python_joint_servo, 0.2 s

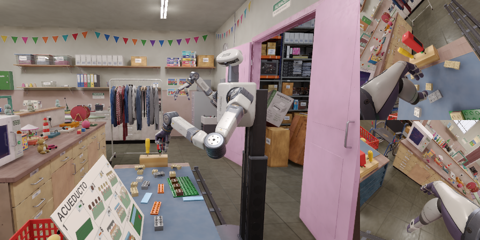R joints -44 73 89 122 92 -98 15, 340 -477 451, 0 0 -100, 100 0 0, 96, tips 15 -12 123, 21 106 124, 4 106 125, -13 107 122, -28 104 102. L joints 38 36 -44 112 58 -77 -18, 495 100 168, 8 9 -99, -37 93 5, 38, tips 15 -20 124, 24 -74 125, 6 -73 125, -10 -41 66, -21 -39 60. Torso joints 800. Base. Camera 491 1399 522, -7 -99 -13, -100 7 0
right.servo_j([-0.768, 1.275, 1.560, 2.131, 1.606, -1.713, 0.267])
right.gripper.move(0.096)
right.move_thumb(0.015, -0.012, 0.123)
right.move_index(0.021, 0.106, 0.124)
right.move_middle(0.004, 0.106, 0.125)
right.move_ring(-0.013, 0.107, 0.122)
right.move_little(-0.028, 0.104, 0.102)
left.servo_j([0.664, 0.630, -0.762, 1.957, 1.020, -1.338, -0.310])
left.gripper.move(0.038)
left.move_thumb(0.015, -0.020, 0.124)
left.move_index(0.024, -0.074, 0.125)
left.move_middle(0.006, -0.073, 0.125)
left.move_ring(-0.010, -0.041, 0.066)
left.move_little(-0.021, -0.039, 0.060)
torso.move(0.800)
base.move(0.000, 0.000, 0.000)

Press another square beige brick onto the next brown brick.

right.servo_j([-0.768, 1.275, 1.561, 2.131, 1.607, -1.714, 0.267])
left.servo_j([0.528, 0.496, -0.597, 1.995, 0.757, -1.419, -0.160])
left.move_middle(0.006, -0.074, 0.125)
left.move_little(-0.021, -0.039, 0.059)
